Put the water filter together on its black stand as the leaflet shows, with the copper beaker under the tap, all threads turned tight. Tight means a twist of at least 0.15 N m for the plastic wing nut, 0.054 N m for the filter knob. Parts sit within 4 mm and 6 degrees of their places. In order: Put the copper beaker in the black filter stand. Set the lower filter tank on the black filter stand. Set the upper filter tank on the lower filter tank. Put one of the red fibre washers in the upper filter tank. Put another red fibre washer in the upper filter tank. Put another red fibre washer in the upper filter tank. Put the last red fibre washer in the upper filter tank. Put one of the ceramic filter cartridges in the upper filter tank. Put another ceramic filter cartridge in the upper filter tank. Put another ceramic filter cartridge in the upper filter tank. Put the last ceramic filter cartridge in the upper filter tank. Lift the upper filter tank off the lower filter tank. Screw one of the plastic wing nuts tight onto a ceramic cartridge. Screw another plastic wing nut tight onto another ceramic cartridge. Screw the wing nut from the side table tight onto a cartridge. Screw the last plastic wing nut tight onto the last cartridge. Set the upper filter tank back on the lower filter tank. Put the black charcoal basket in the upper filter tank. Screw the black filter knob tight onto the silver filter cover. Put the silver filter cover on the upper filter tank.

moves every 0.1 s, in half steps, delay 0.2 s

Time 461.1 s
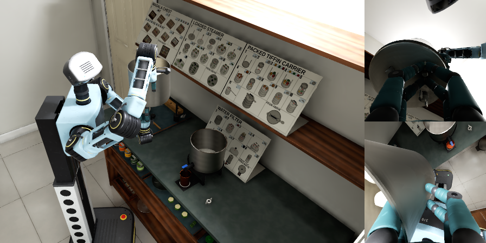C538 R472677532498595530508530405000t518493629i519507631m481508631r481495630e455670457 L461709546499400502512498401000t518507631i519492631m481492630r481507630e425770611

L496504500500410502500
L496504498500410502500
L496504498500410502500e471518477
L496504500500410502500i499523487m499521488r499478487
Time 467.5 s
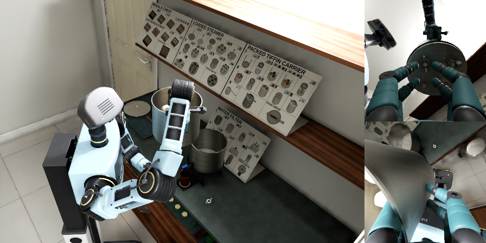C538 R508677461498595530508530405000t518493629i519507631m481508631r481495630e490670387 L497721475500400501600500507023t519519631i519480631m481481631r481520631e442780529

B506485500
hold
hold
hold
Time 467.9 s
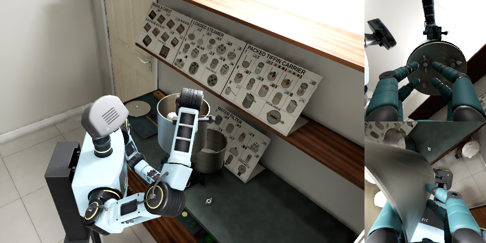C538 R513677451498595530508530405000t518493629i519507631m481508631r481495630e496670377 L502721464500400501600500507023t519519631i519480631m481481631r481520631e447780518

hold
hold
hold
hold
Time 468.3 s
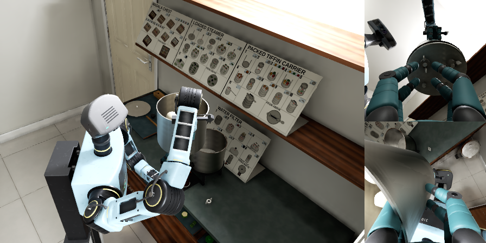C538 R512677452498595530509530405000t518493629i519507631m481508631r481495630e496670376 L502720466499400502600500507023t519519631i519480631m481481631r481520631e448780518

L488504492508500490500
L478510483519502481500
L467528465537504461500
L459544447554506443500
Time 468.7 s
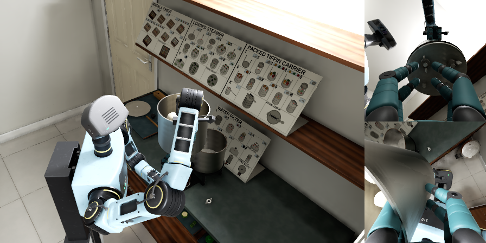C538 R513677451498595530508530405000t518493629i519507631m481508631r481495630e496670376 L502721464499400501600499507023t519519631i519480631m481481631r481520631e448780518

L460568437572508430500
L466590435584512424500
L478614441596512423500
L491634454602514425500
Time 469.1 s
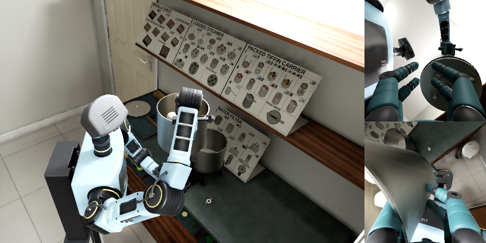C538 R513677452498595530508530405000t518493629i519507631m481508631r481495630e496670376 L496727456472407475596471500023t519519631i519480631m481481631r481520631e457777524

L511646472608512431500
L528652491610510435500
L548650511612504441500
L561646528610500445500e565418528
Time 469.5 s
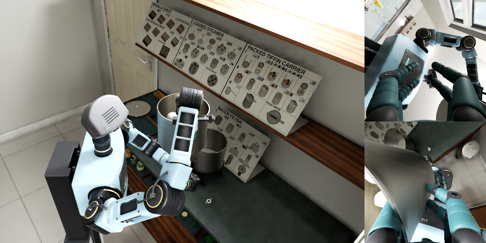C538 R513677452498595530508530405000t518493629i519507631m481508631r481495630e496670376 L493749447437453438575443467023t519519631i519480631m481481631r481520631e471766532

L573632544603494451500
L578616556597490455500
L588600569591486455500
L596588579589484453500
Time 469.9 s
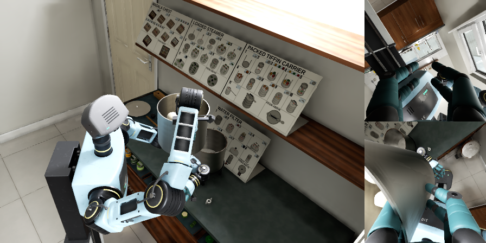C538 R513677452498595530508530405000t518493629i519507631m481508631r481495630e496670376 L502776450431518430558455432023t519519631i519480631m481481631r481520631e482754537

L604572587587480452500
L609558593583478450500
L613540595580478446500
L615526595574478444500
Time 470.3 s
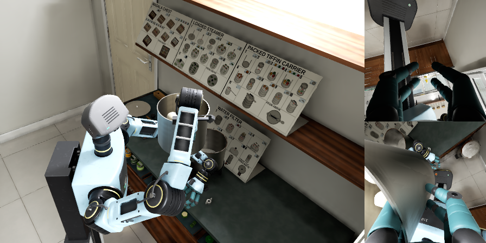C538 R513677452498595530508530405000t518493629i519507631m481508631r481495630e496670376 L519794463448567447556480420023t519519631i519480631m481481631r481520631e488743539

L610514589566480446500
L600512579557482450500
L578520560545486459500
L557530542533490467500
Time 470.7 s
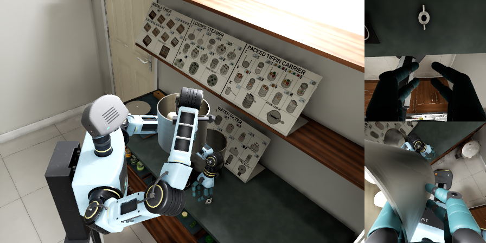C538 R513677452498595530508530405000t518493629i519507631m481508631r481495630e496670376 L539800480478595478563497423023t519519631i519480631m481481631r481520631e492734539

L531534521519496481500
L512532508
L498522500
hold
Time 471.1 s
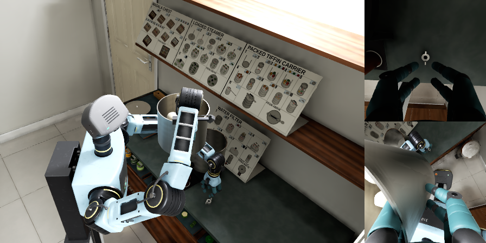C538 R513677452498595530508530405000t518493629i519507631m481508631r481495630e496670376 L552805490498600499568500427023t519519631i519480631m481481631r481520631e494731536

L496502498500500498500
hold
hold
hold
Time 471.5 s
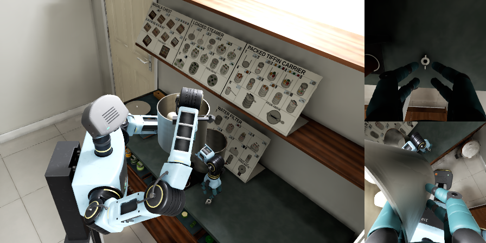C538 R513677452498595530508530405000t518493629i519507631m481508631r481495630e496670376 L552808490499600500568501427023t519519631i519480631m481481631r481520631e494733536

L496512498i500502499m500502499r500498499
L496528498t499495499i500510497m500510497r500490497
L496550498t499499500i500502499m500502499r500497499
L496562500t500494498i500510497m500510497r500490497
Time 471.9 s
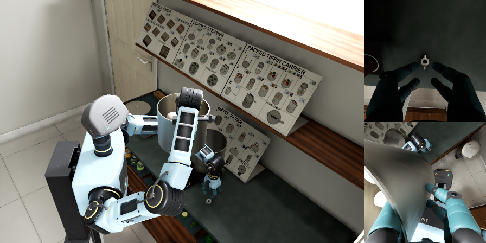C538 R513677452498595530508530405000t518493629i519507631m481508631r481495630e496670376 L553809490500600500568500427022t519519631i519481631m481481631r481519631e494733536

L496562500t500499501i500499502m500498502r500501502
L496556500t500496499i500505499m500505499r500495499
L498540500t500501501i500497502m500496502r500504502
L496528498t500496499i500506498m500506498r500494498
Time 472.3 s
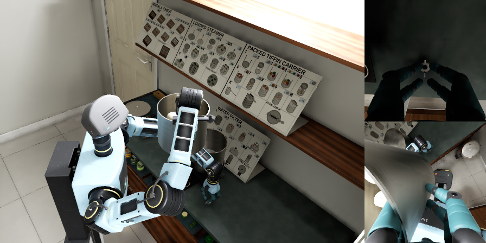C538 R513677452498595530508530405000t518493629i519507631m481508631r481495630e496670376 L553819490499600500568500427012t519515630i519487629m481487629r481512630e494737532

Lt500501501i500497501m500496501r500504501
L496504500i500497501m500497501r500503501
hold
hold
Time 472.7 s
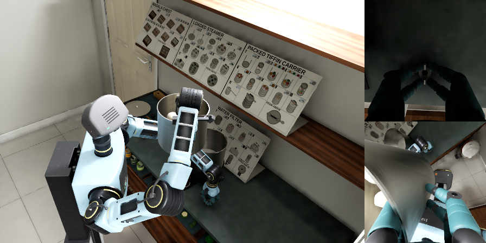C538 R513677452498595530508530405000t518493629i519507631m481508631r481495630e496670376 L553824490500600500568500427009t519514630i519488629m481488630r481512630e493740530

Li500499501
L496498498
Lt500496500i500504500m500504500r500496500
Li500505500
Lt500496500i500505500r500496500
Lt500496500i500505500m500504500r500496500
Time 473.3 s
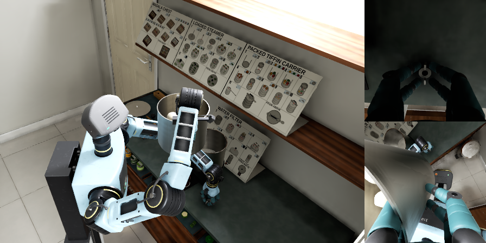C538 R513677452498595530508530405000t518493629i519507631m481508631r481495630e496670376 L553824490500600500568500427013t519514631i519485631m481485631r481515631e493740530

Lt500496500i500505500m500504500r500496500
Lt500496500i500505500m500504500r500496500
Lt500501500i500501500m500504500r500496500
Lt500498499i500505498m500503499r500496499
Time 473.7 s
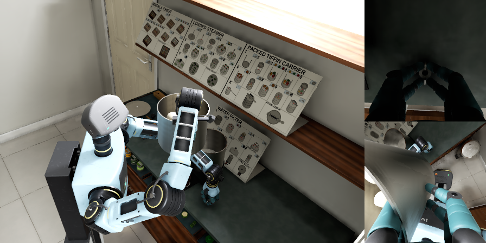C538 R513677452498595530508530405000t518493629i519507631m481508631r481495630e496670376 L553824490500600500568500427002t519509631i519491631m481490631r481510631e493740530

Lt500491496i500514493m500512494r500488494
Lt500485493i500521489m500520489r500480489
Lt500484492i500523487m500522487r500478487
hold
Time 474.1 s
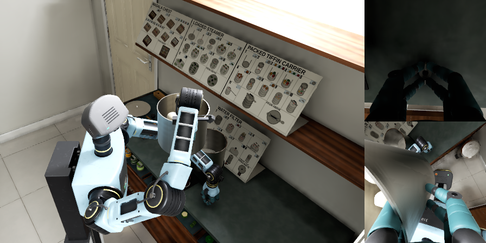C538 R513677452498595530508530405000t518493629i519507631m481508631r481495630e496670376 L553824490500600500568500427000t519509631i519492631m481492631r481508631e493740530

Lt500486493m500521488
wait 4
L498496500
hold
hold
hold
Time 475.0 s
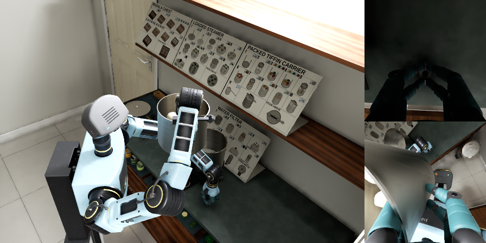C538 R513677452498595530508530405000t518493629i519507631m481508631r481495630e496670376 L553824490500600500568500427000t519507630i519493631m481493630r481507630e493740530

L496486500
L496474500
L490454498500496502500
L482440495500492508500
L460436489497480520500
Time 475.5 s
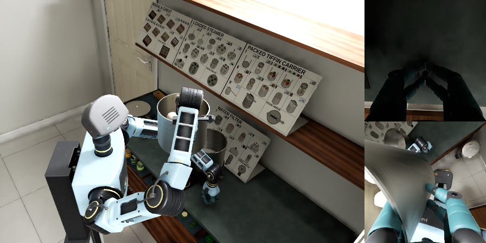C538 R513677452498595530508530405000t518493629i519507631m481508631r481495630e496670376 L553823490500600500568500427000t519507630i519493631m481493630r481507630e493739531

L434444482497466534500
L399456469494446554500
L371466458496432572500
L353464452498426586500
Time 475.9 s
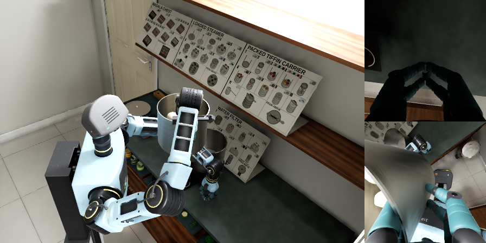C538 R513677452498595530508530405000t518493629i519507631m481508631r481495630e496670376 L547813489491600498575506434000t519507630i519493631m481493630r481507630e493736534

L349456448501426592500
L354440444505432598500
L362424444509440602500
L372404444513450606500e488526496
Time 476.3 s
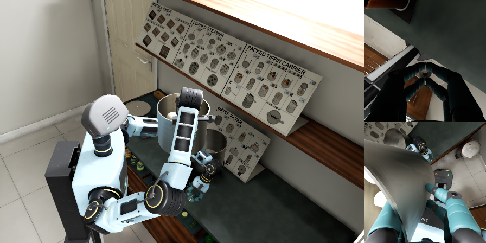C538 R513677452498595530508530405000t518493629i519507631m481508631r481495630e496670376 L524807481453587485585540467000t519507630i519493631m481493630r481507630e492739535

L381388449515458608500e488524500
L397378457517468611500
L413370466517478611500
L431360476519490615500
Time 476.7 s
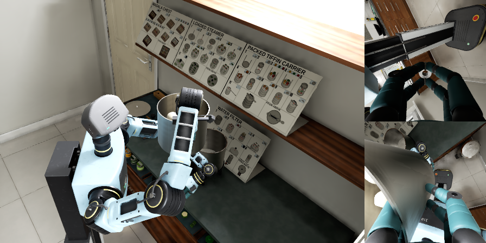C538 R513677452498595530508530405000t518493629i519507631m481508631r481495630e496670376 L502792472419550468554584495000t519507630i519493631m481493630r481507630e489743536

L444350484519500621500
L464344495518512625500
L484344506518524627500
L508350516514538624500
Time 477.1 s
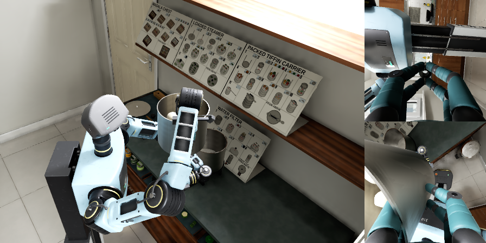C538 R513677452498595530508530405000t518493629i519507631m481508631r481495630e496670376 L489767467407497462493599508000t519507630i519493631m481493630r481507630e486747538

L527360523512548624500
L547376529507558622500
L563394532503564620500
L571418532497568610500
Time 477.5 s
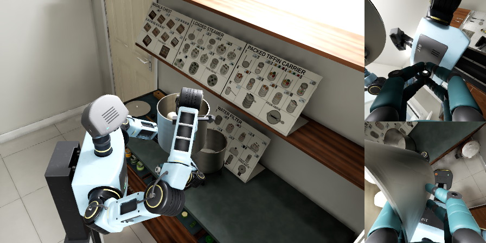C538 R513677452498595530508530405000t518493629i519507631m481508631r481495630e496670376 L489741469426438474433570524000t519507630i519493631m481493630r481507630e483750539

L573436528495564598500
L563452520492556580500e492496516
L552462513492544562500
L532472507495528540500
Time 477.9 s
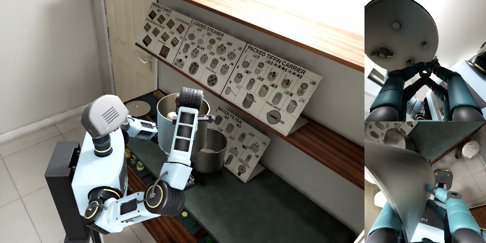C538 R513677452498595530508530405000t518493629i519507631m481508631r481495630e496670376 L501724475472404493418520554000t519507630i519493631m481493630r481507630e481751541

L516478502
L504486500500506508500
hold
hold
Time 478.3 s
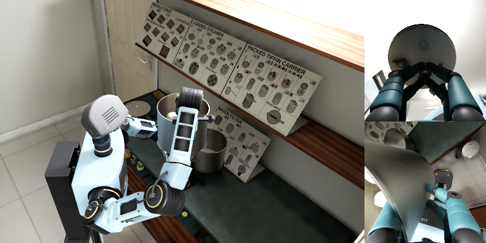C538 R513677452498595530508530405000t518493629i519507631m481508631r481495630e496670376 L509718477499400500428501569000t519507630i519493631m481493630r481507630e480750543

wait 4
L494500498
hold
hold
L496498498
hold
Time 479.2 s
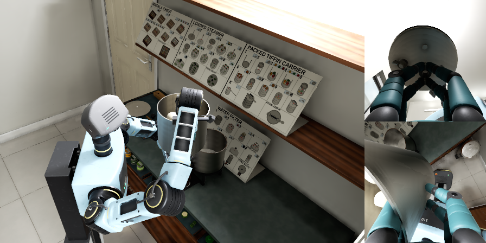C538 R513677452498595530508530405000t518493629i519507631m481508631r481495630e496670376 L509718477500400500429500570000t519507630i519493631m481493630r481507630e480750544

hold
L502498502
L508496508
L519494521498500500500
L529490531
L535490535
L533488533498500500500
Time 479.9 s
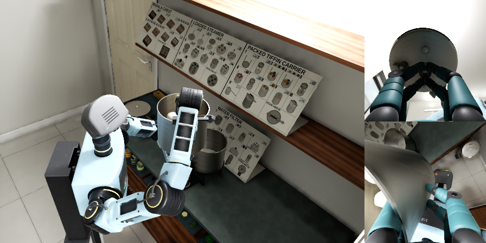C538 R513677452498595530508530405000t518493629i519507631m481508631r481495630e496670376 L511717478500400500429500570000t519507630i519493631m481493630r481507630e480749544

L525488525
L514486514
L506484506
L500484500
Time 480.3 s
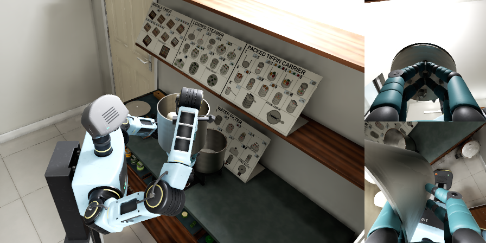C538 R513677452498595530508530405000t518493629i519507631m481508631r481495630e496670376 L517716484500400501429501570000t519507630i519493631m481493630r481507630e480747546

L496488498
L496492498
hold
hold
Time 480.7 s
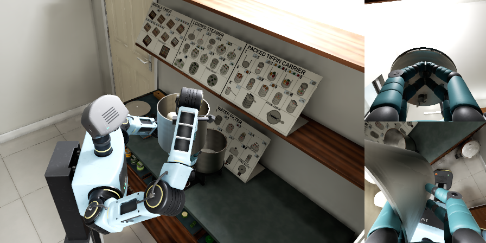C538 R513677452498595530508530405000t518493629i519507631m481508631r481495630e496670376 L519714485500400501429501570000t519507630i519493631m481493630r481507630e480746547

hold
L494496498
L494494500
hold
hold
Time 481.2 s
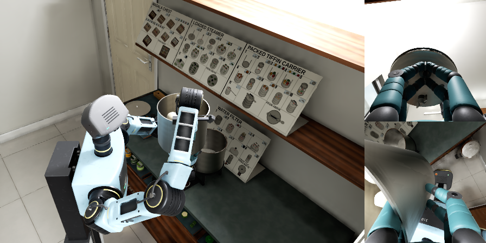C538 R513677452498595530508530405000t518493629i519507631m481508631r481495630e496670376 L519713485500400501429501570000t519507630i519493631m481493630r481507630e480746547

hold
L496492498
L496486498
L496482498
L496482498500492498500
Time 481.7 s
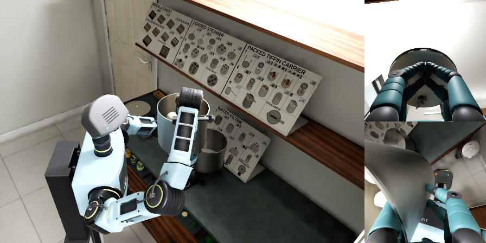C538 R513677452498595530508530405000t518493629i519507631m481508631r481495630e496670376 L518712486500400501429501570000t519507630i519493631m481493630r481507630e480746547

L496486498500456500500
Rt500525483i500459464m500460467r500538465 L496492498500418500500e496508498
L496496498500410502500e494510498
L496500498500424500500
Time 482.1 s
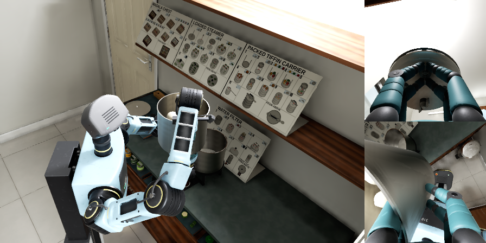C538 R513677452498595530508531405000t518493629i519507631m481508631r481495630e496670376 L518710486500400501420501560000t519507630i519493631m481493630r481507630e480745548

L496500498500442500500
L496500498500450500500
L496500498500452500500
L496500498500452500500
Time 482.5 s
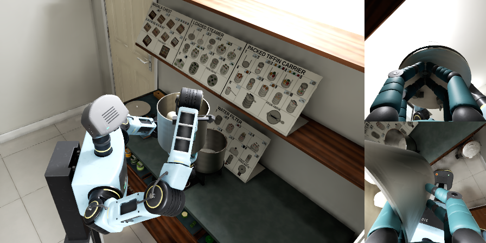C538 R513677452498595531508531405000t518493629i519507631m481508631r481495630e496670376 L518710485500400501402501520000t519507630i519493631m481493630r481507630e478747547

L494502498500452500500
L494500498500452500500
L496502498500454500500
L496502498500454500500e500504498
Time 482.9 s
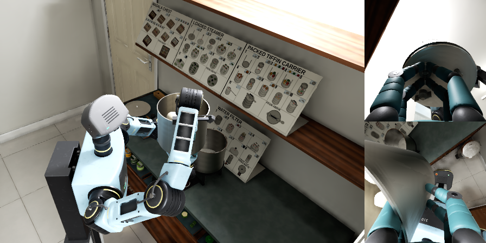C538 R513677452498595530508530405000t518493629i519507631m481508631r481495630e496670376 L518711485499400501400500492000t519507630i519493631m481493630r481507630e477749547

L496502498500454500500
L496502498500452500500
L496502498500452500500
L496502498500452500500
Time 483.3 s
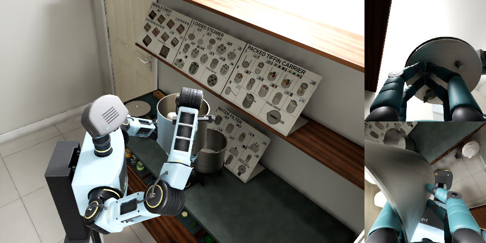C538 R513677452498595530508530405000t518493629i519507631m481508631r481495630e496670376 L518711485499400501406500465000t519507630i519493631m481493630r481507630e477750547

L496502500500454500500
L496502500500454502500
L496502500500454502500
L496504498500456500500
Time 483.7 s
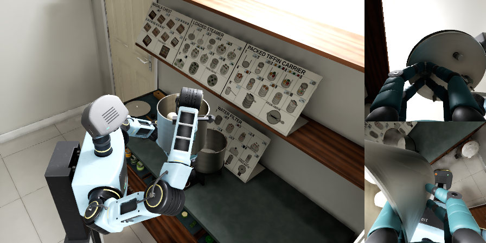C538 R513677452498596529508530405000t518493629i519507631m481508631r481495630e496670377 L518712485499400501420500440000t519507630i519493631m481493630r481507630e475752546

L496504498500468500500
hold
Ri500459465m500459466r500538467
hold
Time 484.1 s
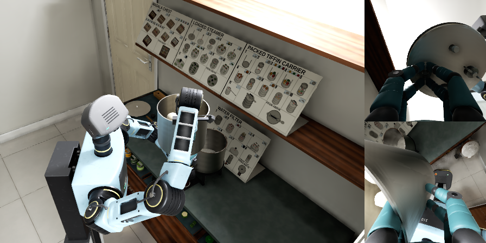C538 R513678452498596529508529405000t518493629i519507631m481508631r481495630e496670377 L518712485499400502436499423000t519507630i519493631m481493630r481507630e474754546

hold
L496504500
L496506500500494500500
L496506500500456500500e498506496
L496506500500414502500
L496504500500380502500
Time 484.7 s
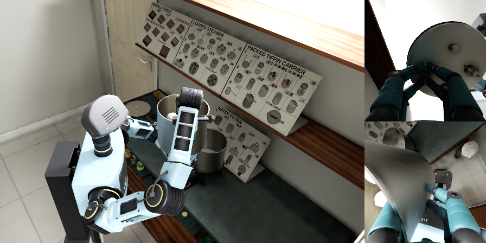C538 R513678452498596529508529405000t518493629i519507631m481508631r481495630e496670377 L518712485499400502437499422000t519507630i519493631m481493630r481507630e474754545

L496504500500366502500e480526489
L496502500500364502500
L496504500500362502500
L498504500500362502500e478528483
